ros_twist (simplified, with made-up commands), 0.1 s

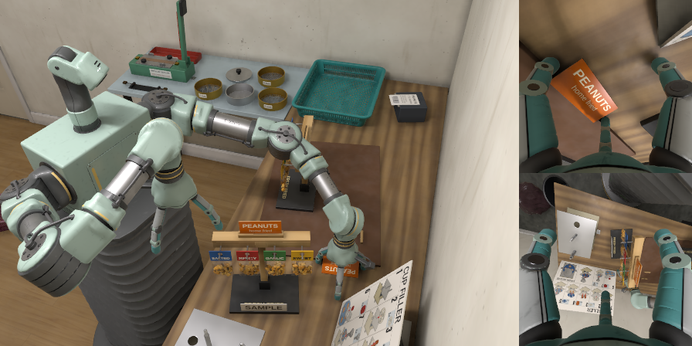R 379 -55 1183, 0 0 -100, 0 100 0, 142, tips 0 -82 147, 71 41 147, -71 41 147. L 617 285 776, 0 -2 -100, 41 -91 2, 140, tips 0 78 147, 68 -39 147, -68 -39 147. Base. Camera 951 -485 1950, -46 58 -68, 81 58 -5

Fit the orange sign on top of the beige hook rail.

right_twist: {linear: {x: 0.000, y: 0.000, z: 0.000}, angular: {x: 0.00, y: 0.00, z: 0.00}}
right_gripper: {position: 0.142}
right_thumb: {thumb_x: 0.000, thumb_y: 0.000, thumb_z: 0.000}
right_index: {index_x: 0.000, index_y: 0.000, index_z: 0.000}
right_middle: {middle_x: 0.000, middle_y: 0.000, middle_z: 0.000}
left_twist: {linear: {x: 0.000, y: 0.000, z: 0.000}, angular: {x: 0.00, y: 0.00, z: 0.00}}
left_gripper: {position: 0.140}
left_thumb: {thumb_x: 0.000, thumb_y: 0.000, thumb_z: 0.000}
left_index: {index_x: 0.000, index_y: 0.000, index_z: 0.000}
left_middle: {middle_x: 0.000, middle_y: 0.000, middle_z: 0.000}
cmd_vel: {linear: {x: 0.000, y: 0.000}, angular: {z: 0.00}}
